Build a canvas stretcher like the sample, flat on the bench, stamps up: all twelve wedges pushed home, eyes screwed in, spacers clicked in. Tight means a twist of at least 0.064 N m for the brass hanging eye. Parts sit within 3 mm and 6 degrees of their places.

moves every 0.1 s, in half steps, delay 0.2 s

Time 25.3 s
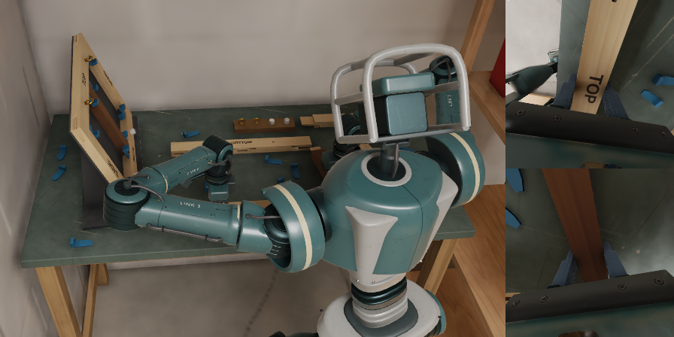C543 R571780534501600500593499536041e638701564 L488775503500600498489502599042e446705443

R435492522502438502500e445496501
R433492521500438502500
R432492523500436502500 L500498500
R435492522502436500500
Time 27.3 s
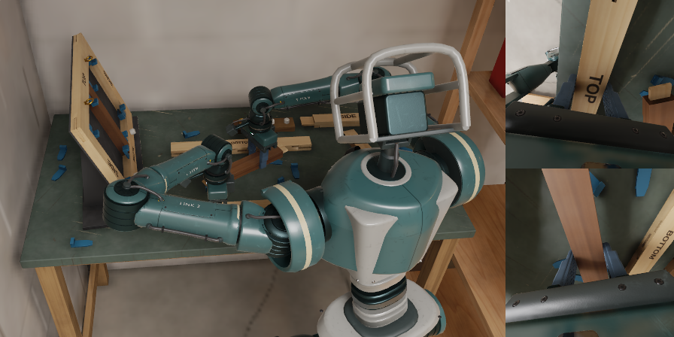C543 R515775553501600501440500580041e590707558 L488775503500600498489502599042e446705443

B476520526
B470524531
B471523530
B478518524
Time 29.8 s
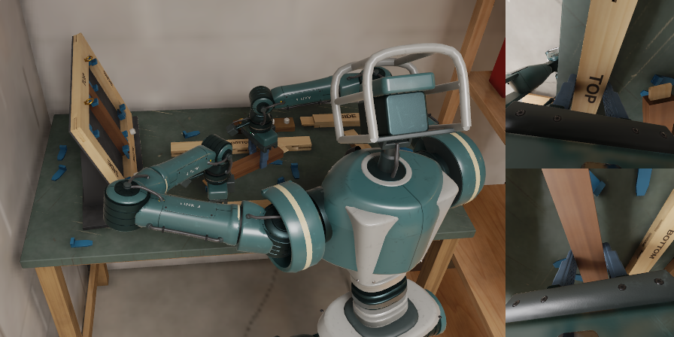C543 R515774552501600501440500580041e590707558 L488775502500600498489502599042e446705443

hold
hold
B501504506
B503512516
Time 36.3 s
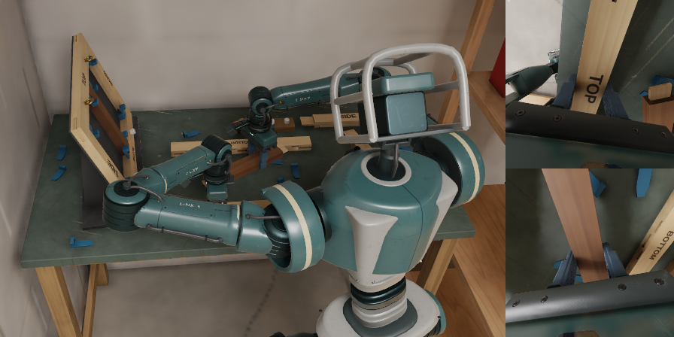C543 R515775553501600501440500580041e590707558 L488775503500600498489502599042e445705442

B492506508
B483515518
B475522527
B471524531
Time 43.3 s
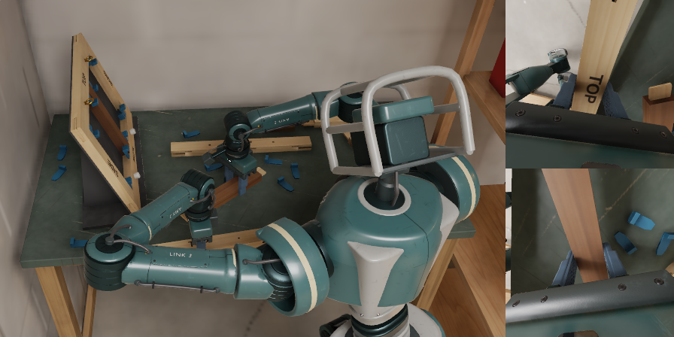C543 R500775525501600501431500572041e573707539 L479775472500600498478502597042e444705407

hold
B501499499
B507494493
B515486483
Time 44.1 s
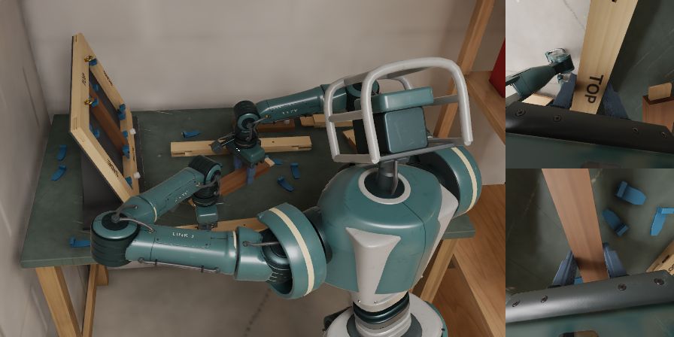C543 R507775539501600501435500576041e580707546 L483775488500600498484502599042e444705421

B511490487
hold
hold
hold
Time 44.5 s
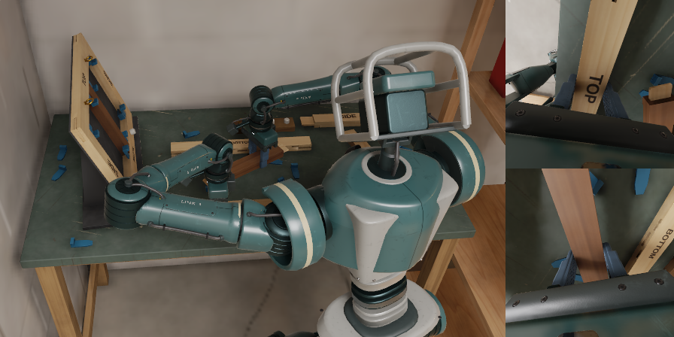C543 R516775554501600500440500580041e590708558 L488775504500600498489502599042e446705443

hold
hold
hold
hold
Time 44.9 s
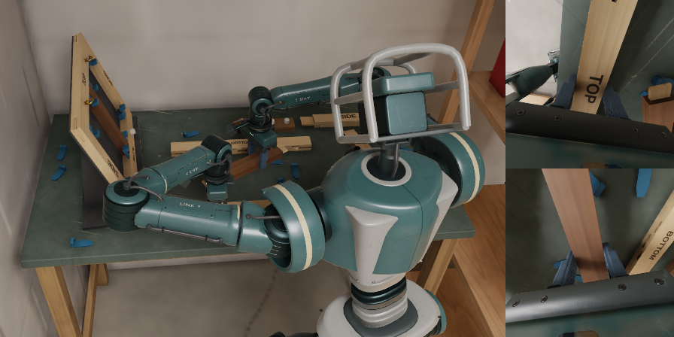C543 R515775553501600501440500580041e589707558 L488775503500600498489502599042e446705442

B497503503
B489510512
B479518522
B472523529
B470524531
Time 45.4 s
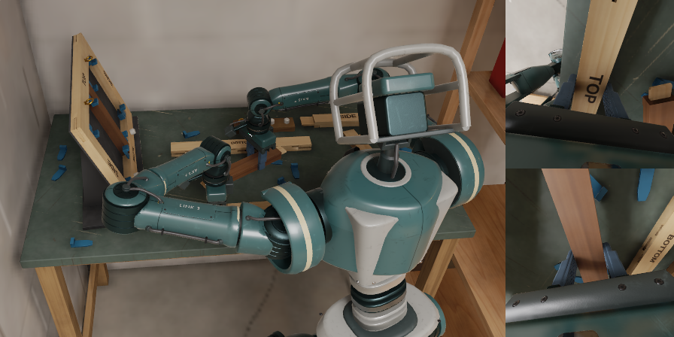C543 R513775550501600500439500579041e587707556 L487775499500600498488502599042e445705438

B474521527
B483514518
hold
hold
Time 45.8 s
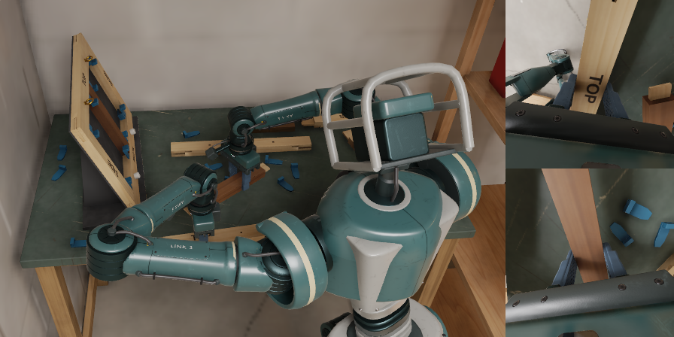C543 R502774527501600501432500573041e575707540 L480775475500600499479501598042e444705411

hold
hold
hold
hold
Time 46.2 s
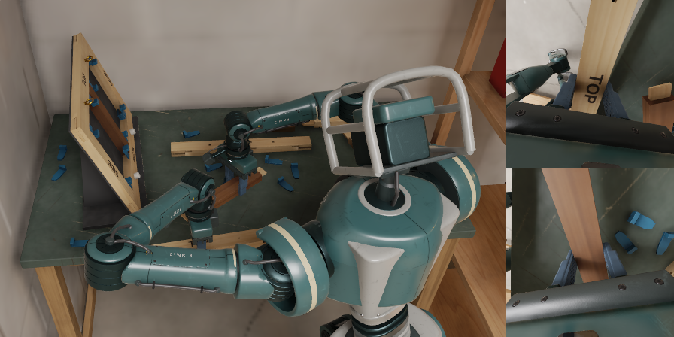C543 R500775525501600501431500572041e574707539 L479775472500600498478502598042e444705407

hold
B501499499
B507494493
B515486483
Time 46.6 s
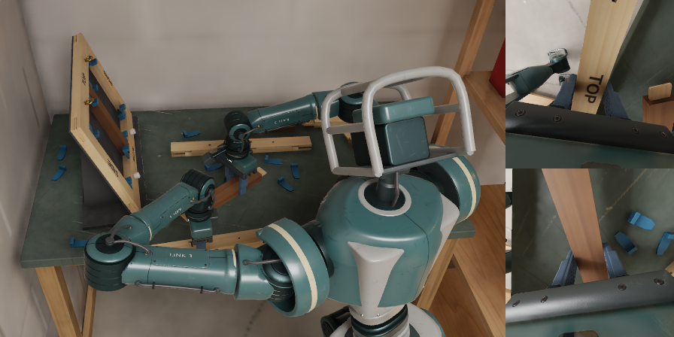C543 R500775525501600501431500572041e574707539 L479775472500600498478502597042e444705407

B523478474
B528475470
B527476472
B520482478
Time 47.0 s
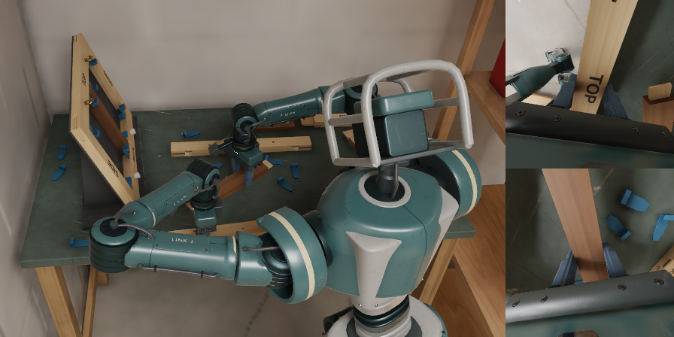C543 R504774533501600501433500575041e580707547 L481775481500600499481501598042e444705421

B510490488
hold
hold
hold
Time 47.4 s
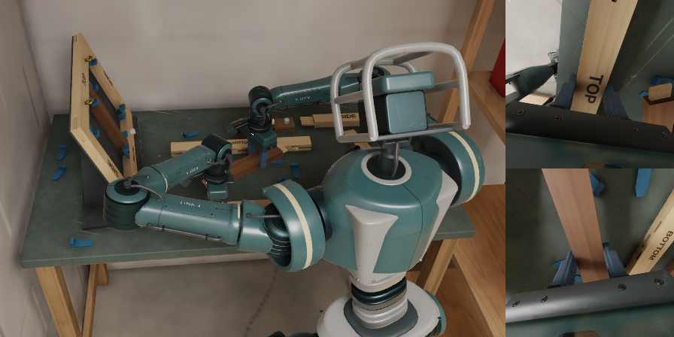C543 R516775554501600500440500580041e590708558 L488775503500600498489502599042e446705443

hold
hold
hold
hold
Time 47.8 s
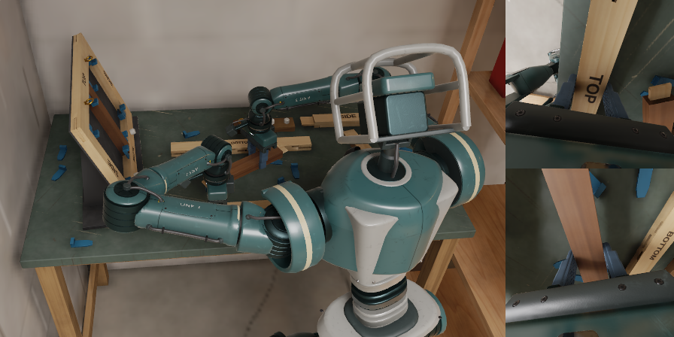C543 R515775552501600501440500580041e589707558 L488775502500600498489502599042e446705442

B497503503
B489510512
B479517522
B472523529
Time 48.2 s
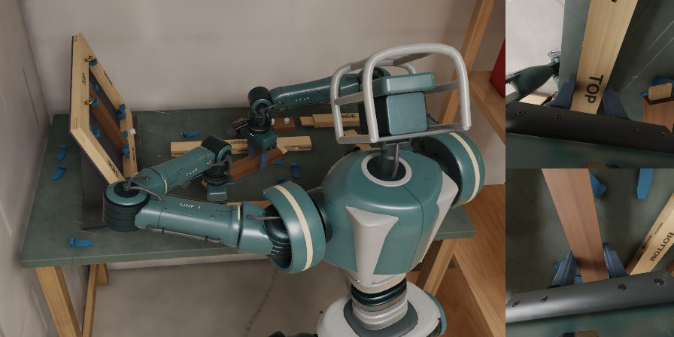C543 R514775551501600501439500579041e589707557 L487775501500600498488502599042e446705441

B471524531
B475521527
B483514518
hold
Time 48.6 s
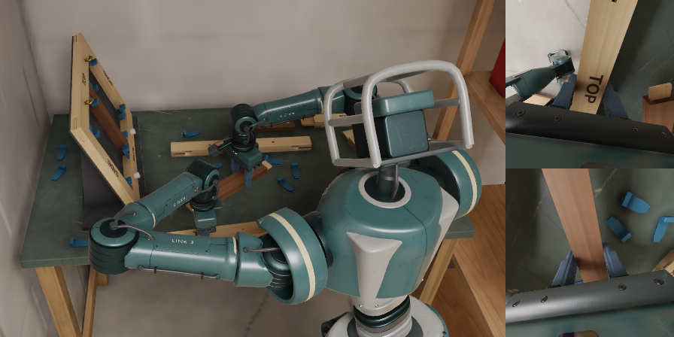C543 R503775530501600501432500574041e578707544 L480775477500600498480502598042e444705417

hold
hold
hold
hold
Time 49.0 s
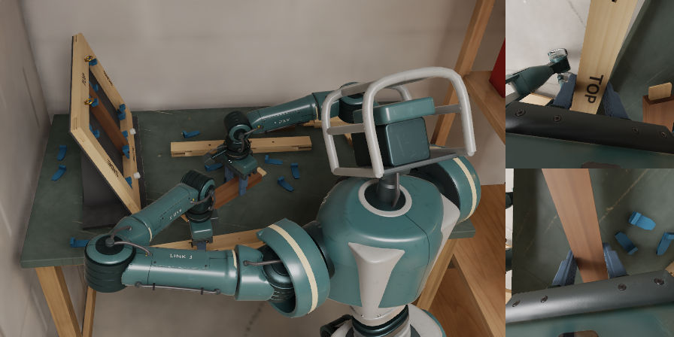C543 R500775525501600501431500572041e574707538 L479775472500600498478502597042e444705407

hold
hold
B501499499
B507494493
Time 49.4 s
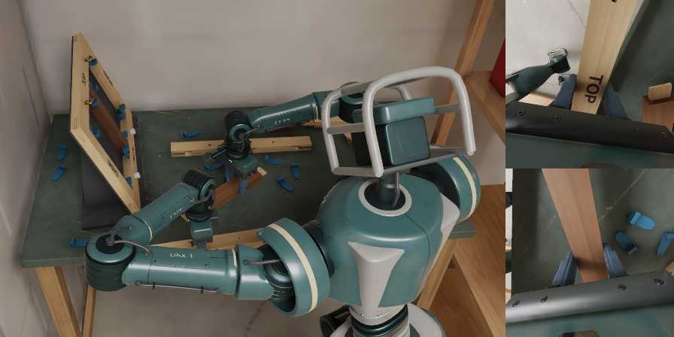C543 R500775525501600501431500572041e574707539 L479775472500600498478502597042e444705407

B515486483
B523478474
B527475470
B527476471
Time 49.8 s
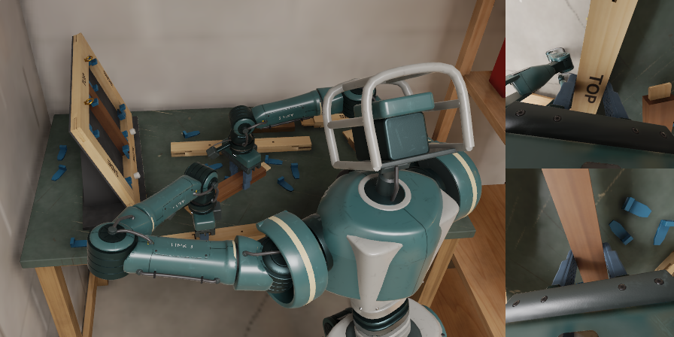C543 R505775533501600501433500575041e577707543 L481775481500600499481501598042e444705415

B521481477
B511490488
hold
hold
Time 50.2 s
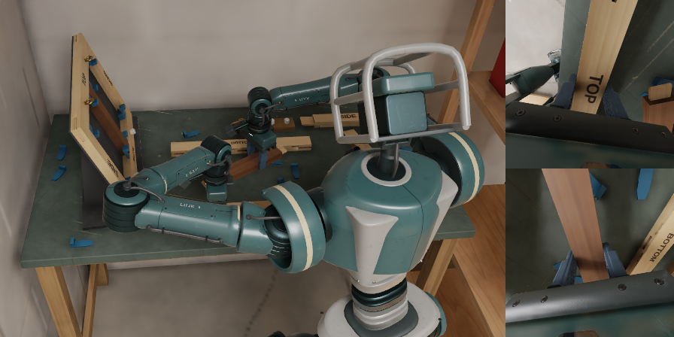C543 R515775553501600500440500580041e589707557 L488775503500600498489502599042e446705441

hold
hold
hold
hold
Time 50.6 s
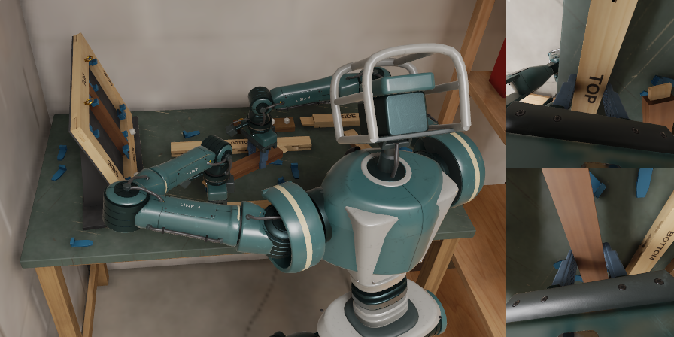C543 R515775552501600501440500580041e590707558 L488775502500600498489502599042e446705442

hold
B497503503
B489510512
B479518523
B472523530
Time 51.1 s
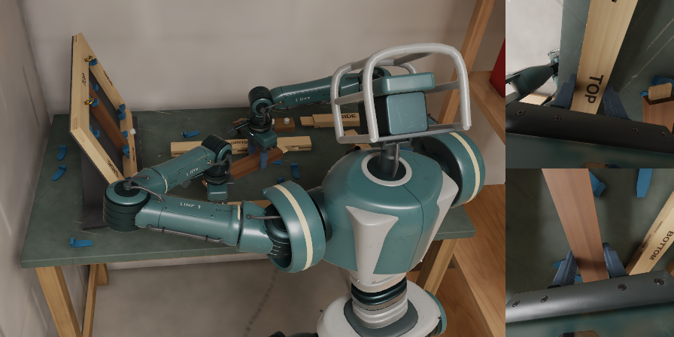C543 R515775552501600501439500580041e589707557 L488775502500600498489502599042e446705441

B471524531
B475521527
B483514518
hold
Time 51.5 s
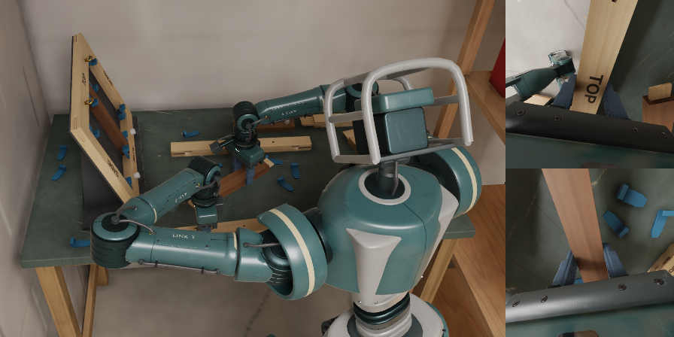C543 R504775532501600501433500574041e577707544 L481775480500600498481502598042e444705416

hold
hold
hold
hold
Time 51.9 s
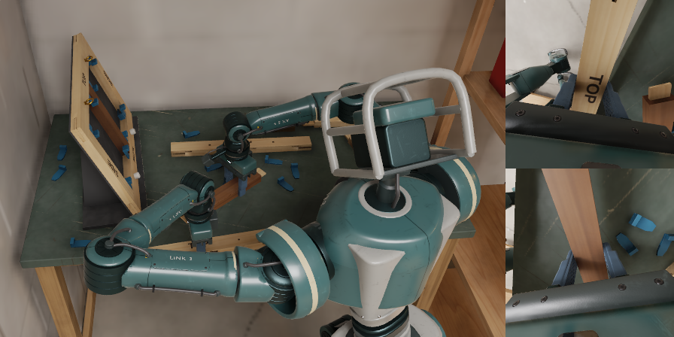C543 R500775524501600501431500572041e573707538 L479775471500600498478502597042e444705406

hold
hold
B501499499
B507494493
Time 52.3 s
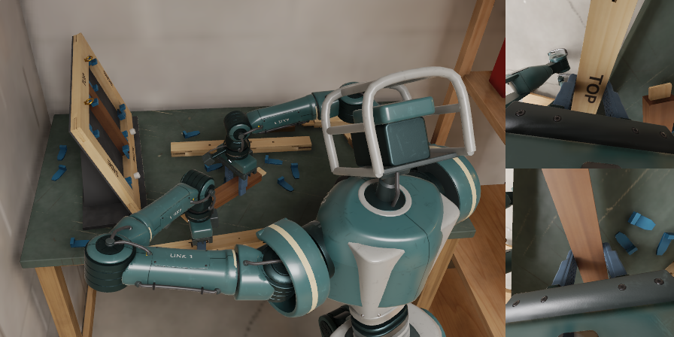C543 R500775525501600501431500572041e573707539 L479775472500600498478502597042e444705407

B516486482
B524478473
B527474469
B526476471
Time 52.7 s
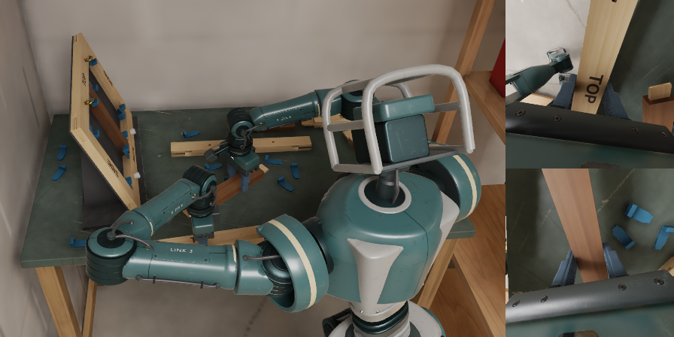C543 R502774528501600501432500573041e577707543 L480775475500600499479501598042e444705414

B520482478
B510491489
hold
hold
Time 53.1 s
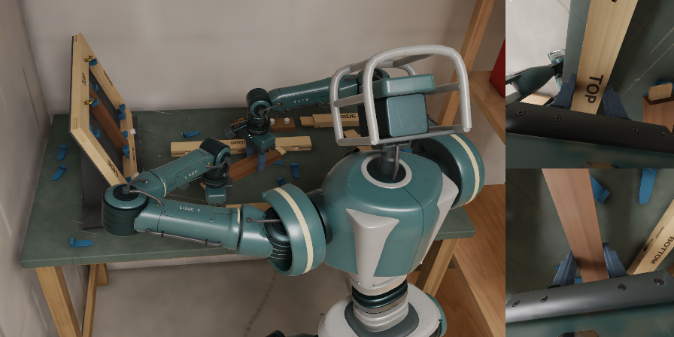C543 R515775552501600501439500579041e589707557 L488775502500600498489502599042e446705441

hold
hold
hold
hold
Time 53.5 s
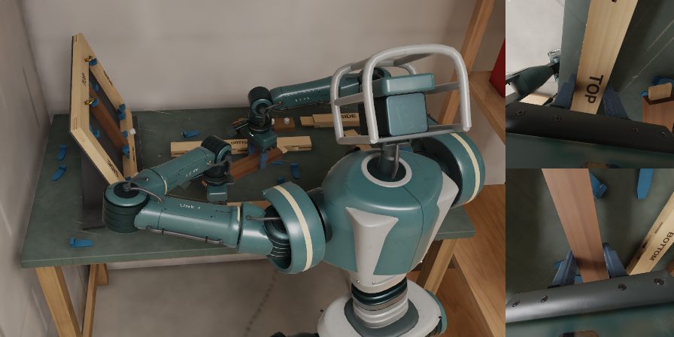C543 R515775552501600501439500580041e589707558 L488775502500600498489502599042e446705442

hold
B496503504
B488510513
B478518523
B472524529
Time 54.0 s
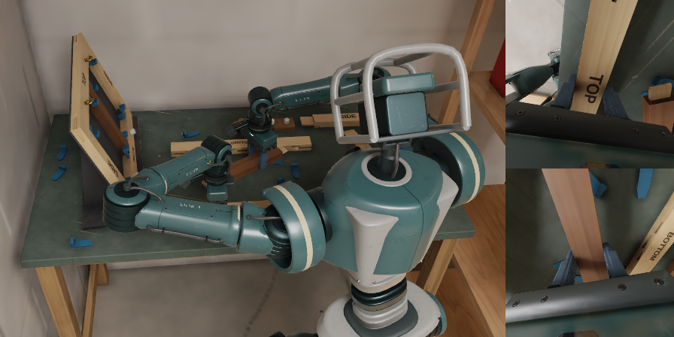C543 R515775552501600501439500579041e589707557 L488775501500600498488502599042e446705440

B471525530
B476520525
B484513517
hold
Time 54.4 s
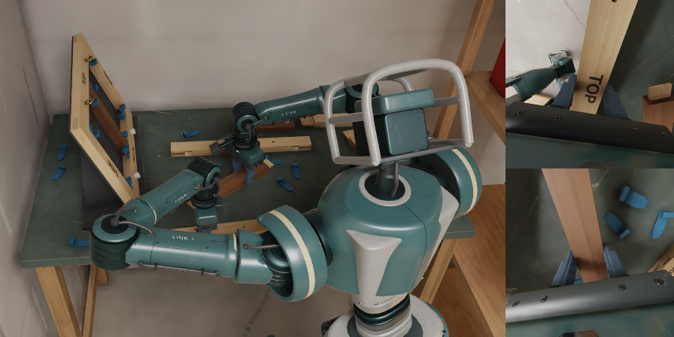C543 R504774531501600501433500574041e577707543 L481775479500600498480502598042e444705416

hold
hold
hold
hold
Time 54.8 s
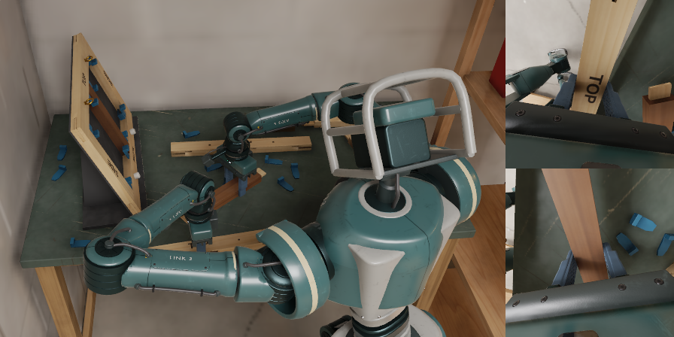C543 R500775524501600501431500572041e573707538 L479775471500600499478501597042e444705406

hold
hold
B501499499
B507493492
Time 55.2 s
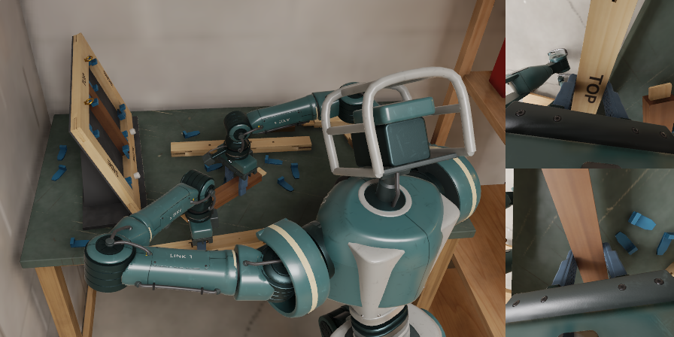C543 R500775525501600501431500572041e574707538 L479775472500600498478502597042e444705407

B516485482
B525478474
B528475470
B526476472
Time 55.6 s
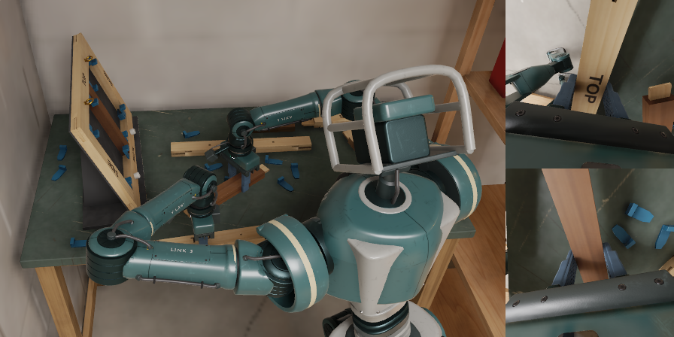C543 R502774528501600501432500573041e577707543 L480775475500600499479501598042e444705414

B519482479
B510491489
hold
hold
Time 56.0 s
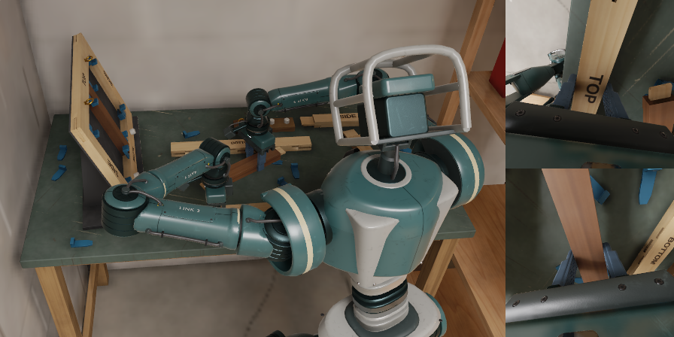C543 R515775552501600500439500579041e589707557 L488775501500600498488502599042e446705440

hold
hold
hold
hold
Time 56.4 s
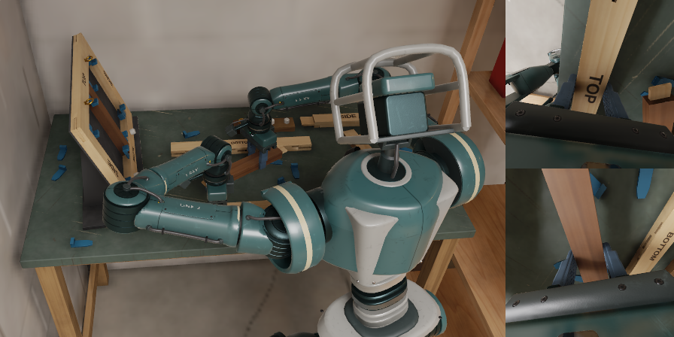C543 R515775552501600501439500580041e589707558 L488775502500600498489502599042e446705442

hold
B499502500
B496508498
B492515497
B488522496
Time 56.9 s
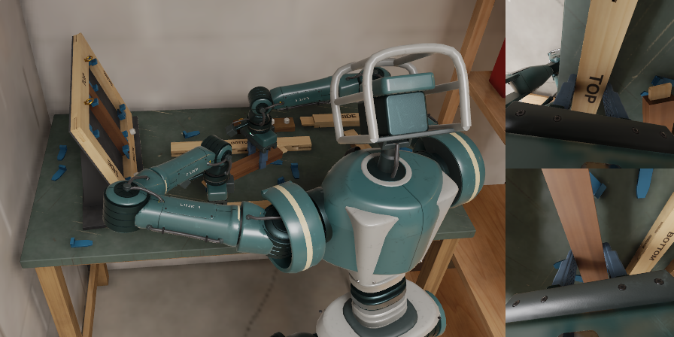C543 R515775552501600501439500580041e589707557 L488775502500600498489502599042e446705441

B486527495
B484530494
B483532493
B483533493
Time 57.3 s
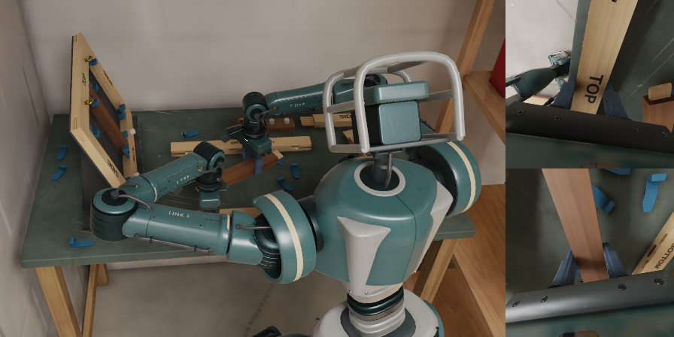C543 R510775545501600501440500580041e585707549 L483775495500600498490502599042e440705435

B483532494
B484529495
B487524495
B490519496
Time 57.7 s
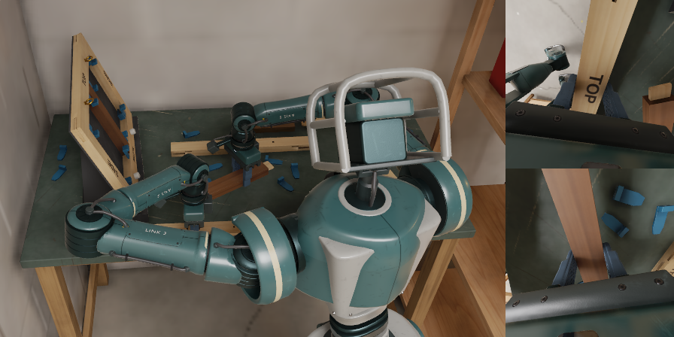C543 R503775532501600501442500581041e577707536 L474775483500600498492502600042e430705424

B494512497
B497505499
hold
hold
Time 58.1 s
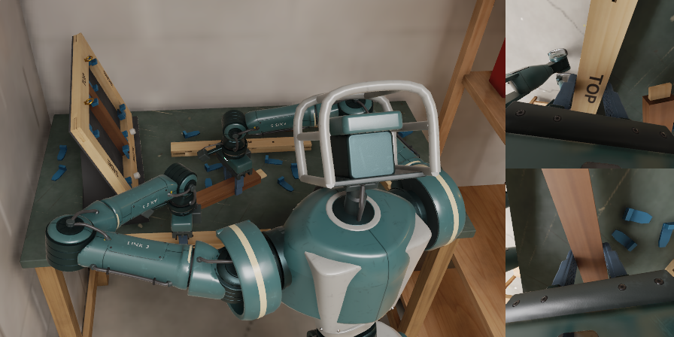C543 R498775525501600501443500582041e573707527 L469775476500600498493502600042e424705418

hold
hold
hold
B501497500
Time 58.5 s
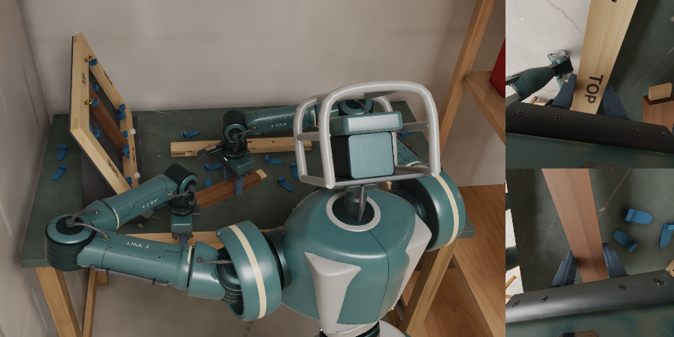C543 R498775525501600501443500582041e573707527 L469775476500600498493502600042e424705418

B505491502
B509484503
B512478504
B514473505
B517469506
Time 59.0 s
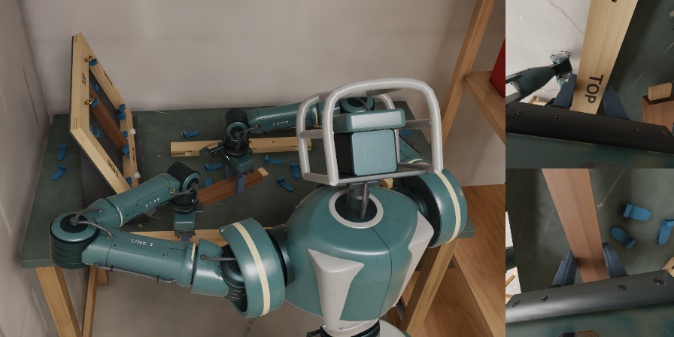C543 R500775528501600501443500582041e575707531 L471775479500600498493502600042e427705420

B518468506
B518467506
B517469506
B515472506
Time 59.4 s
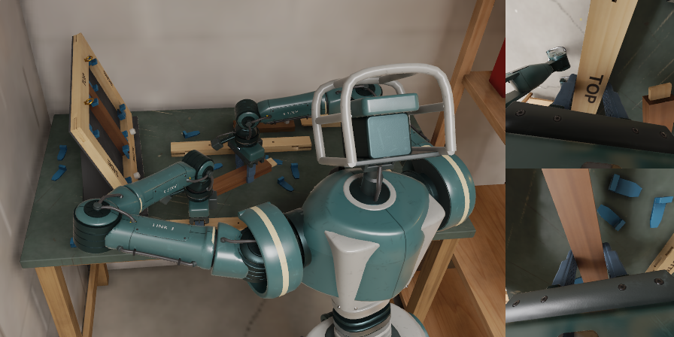C543 R507775539501600501441500581041e582707543 L479775490500600498491502600042e435705430

B512477505
B509483503
B506489502
hold
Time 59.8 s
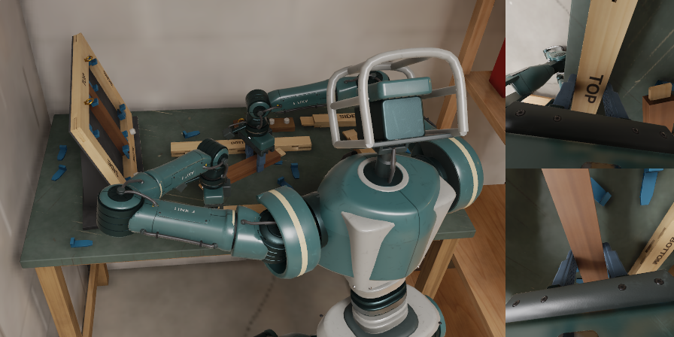C543 R514775550501600501440500580041e588707555 L486775500500600498489502599042e444705439

hold
hold
hold
hold
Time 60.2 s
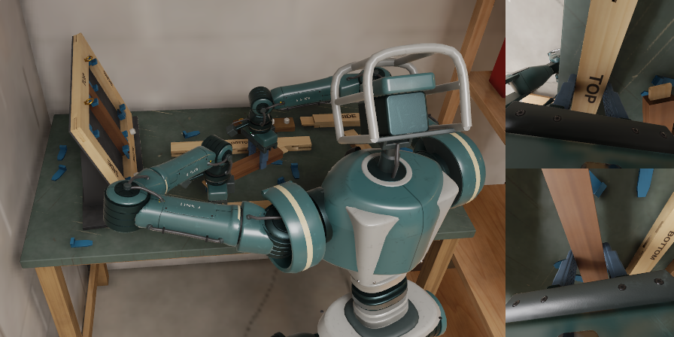C543 R515775552501600501440500580041e590707557 L488775502500600498489502599042e446705442

hold
hold
B497502503
B490509511
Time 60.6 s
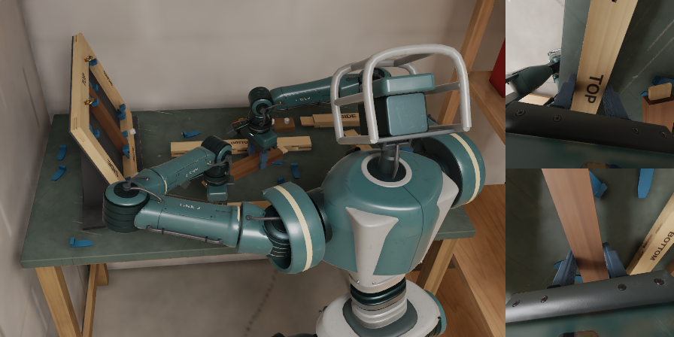C543 R515775552501600501440500580041e589707557 L488775502500600498489502599042e446705441

B481517522
B473523529
B471524531
B475521527
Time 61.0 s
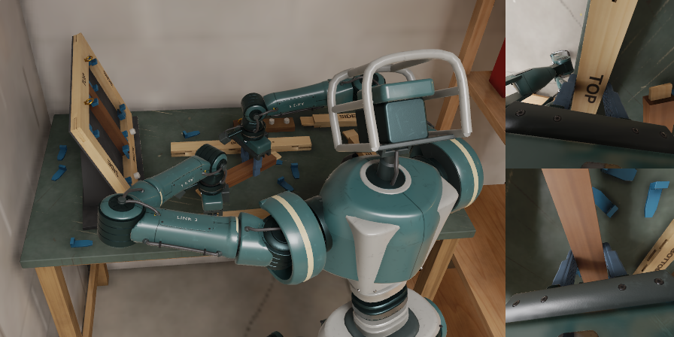C543 R509775542501600501436500577041e585708552 L484775490500600498484502599042e445705432

B484514519
B494505507
hold
hold
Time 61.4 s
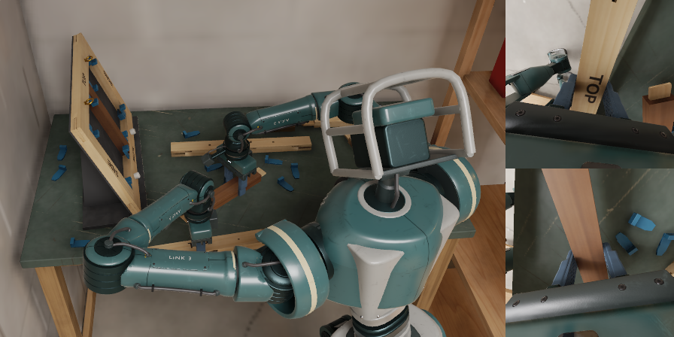C543 R500774523501600501431500572041e573707538 L478775471500600499477501597042e444705407

hold
hold
hold
hold
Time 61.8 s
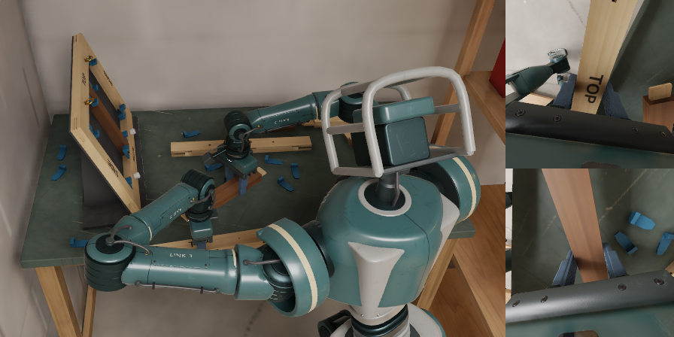C543 R500775525501600501431500572041e574707539 L479775472500600498478502597042e444705407

B501499499
B506494493
B515486483
B523478475
B526475471
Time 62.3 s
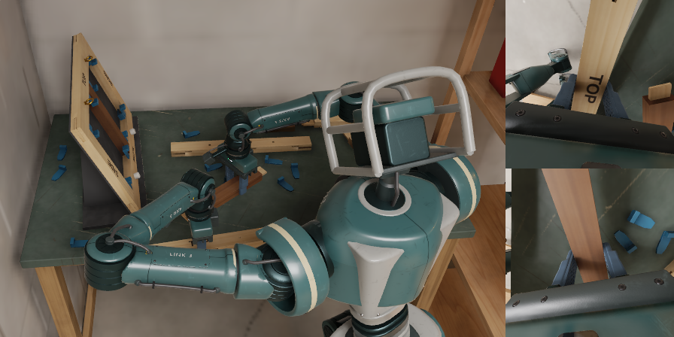C543 R501774526501600501431500573041e575707540 L479775474500600499478501598042e444705409

B525476472
B520481478
B511490488
hold
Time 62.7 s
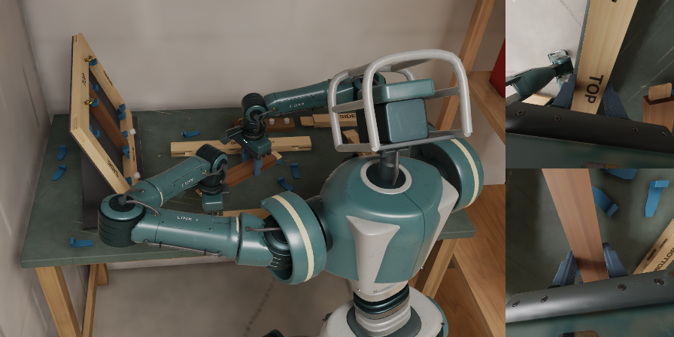C543 R512775547501600501438500578041e586707554 L486775496500600498487502599042e445705435

hold
hold
hold
hold
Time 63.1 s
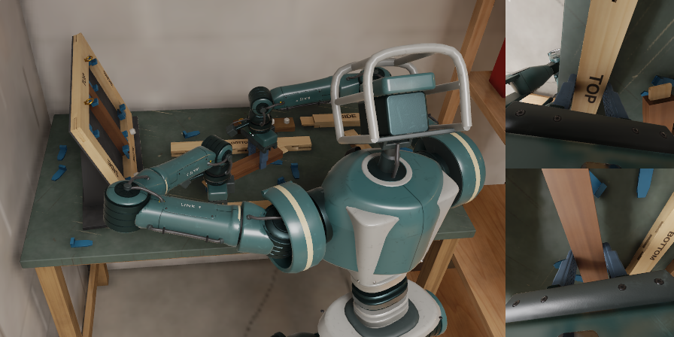C543 R515775552501600501439500579041e590707558 L488775502500600498489502599042e446705441

hold
hold
B497503503
B489510512
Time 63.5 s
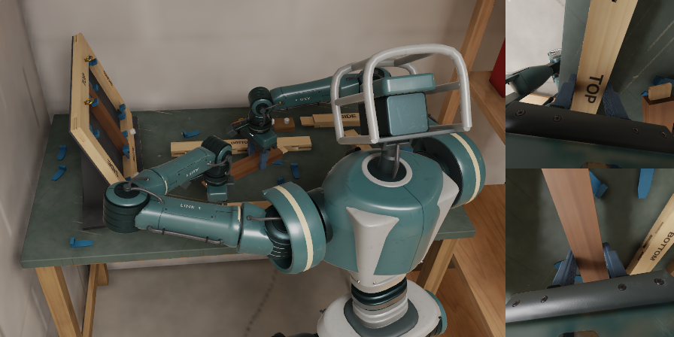C543 R515775552501600501439500579041e589707557 L488775502500600498489502599042e446705441

B480518522
B474523528
B472524530
B476521526
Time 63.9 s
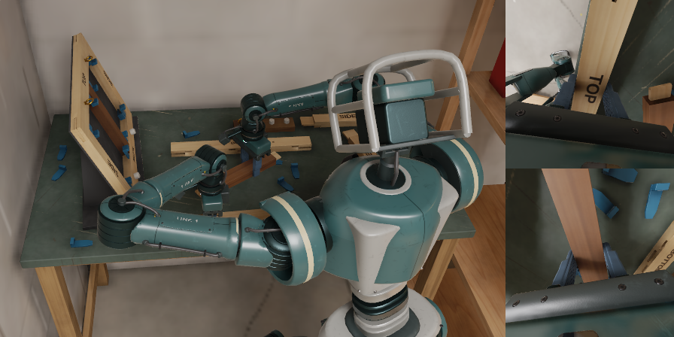C543 R509775541501600501436500577041e584708552 L484775490500600498484502599042e445705431

B485514518
B494505507
hold
hold
